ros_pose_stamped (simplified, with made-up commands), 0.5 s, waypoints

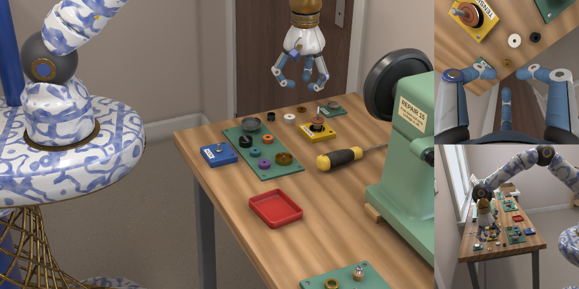R 593 91 66, 1 0 -100, -58 82 -1, 37, tips 0 -27 133, 23 13 133, -23 13 133. Base. Camera 306 -1210 738, 6 85 -53, 100 -8 -3
pose: {position: {x: 0.5928, y: 0.0909, z: 0.0658}, orientation: {x: -0.303, y: 0.953, z: -0.002, w: 0.005}}
gripper: {position: 0.0368}
thumb: {thumb_x: 0.0000, thumb_y: -0.0267, thumb_z: 0.1326}
index: {index_x: 0.0227, index_y: 0.0131, index_z: 0.1326}
middle: {middle_x: -0.0230, middle_y: 0.0129, middle_z: 0.1328}
base: {forward: 0.0000, left: 0.0000, turn_left: 0.000}

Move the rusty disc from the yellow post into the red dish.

pose: {position: {x: 0.5964, y: 0.0565, z: 0.0897}, orientation: {x: -0.471, y: 0.882, z: 0.001, w: 0.002}}
index: {index_x: 0.0229, index_y: 0.0131, index_z: 0.1325}
middle: {middle_x: -0.0231, middle_y: 0.0131, middle_z: 0.1328}
base: {forward: 0.0000, left: 0.0001, turn_left: 0.000}
